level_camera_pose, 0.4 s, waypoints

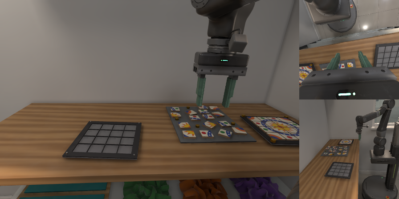R 166 145 395, -1 100 -1, -100 -1 2, 57. Base. Camera 387, 1 34 94, 100 -3 0
R542536349499600499400499502057 B500500500

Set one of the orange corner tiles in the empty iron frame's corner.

R567550374500600499400500506057
